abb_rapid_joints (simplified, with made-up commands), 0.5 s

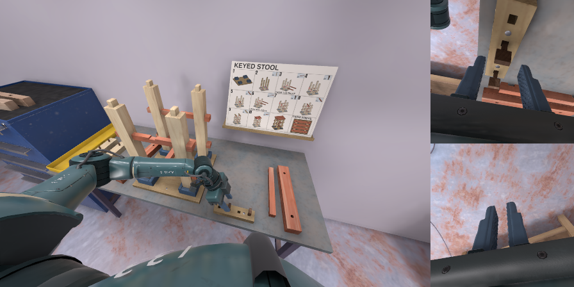R joints 82 119 -63 136 107 -101 -57, 199 -429 351, 0 -1 -100, 97 -23 0, 14. L joints 56 38 -86 102 -107 56 152, 397 46 79, 0 -45 -89, 100 0 0, 44. Torso joints 395. Base. Head 15 41. Camera 111 22 631, 73 20 -65, 26 -97 0
T_ROB_R: MoveAbsJ [82.0,119.5,-63.2,136.4,107.0,-100.7,-57.0], v10, fine, tool0;
T_ROB_R: g_MoveTo 13.5;
T_ROB_L: MoveAbsJ [56.2,37.7,-85.8,102.5,-107.1,55.6,151.6], v10, fine, tool0;
T_ROB_L: g_MoveTo 43.9;
Set_torso [394.7];
Set_base [0.0,0.0,0.0];
Set_head [14.9,40.6];

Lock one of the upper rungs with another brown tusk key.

T_ROB_L: MoveAbsJ [54.0,36.5,-86.4,99.5,-108.4,53.4,150.0], v50, fine, tool0;
Set_base [0.2,0.3,0.0];
